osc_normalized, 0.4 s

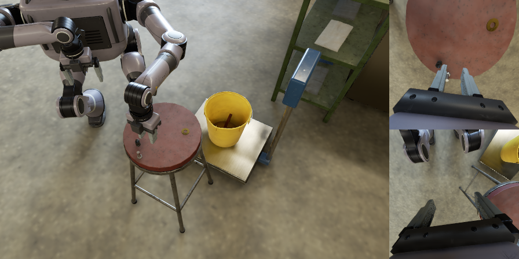R 340 29 709, 0 0 -100, 0 100 0, 94. L 586 231 655, 1 -1 -100, 59 81 0, 35. Camera 1127 317 1469, -55 7 -83, 14 99 -1

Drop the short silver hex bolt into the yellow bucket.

[0.000, 0.000, 0.000, 0.000, 0.000, 0.000, -1.00, 0.188, -0.218, -0.018, -0.007, -0.022, -0.013, 0.25]
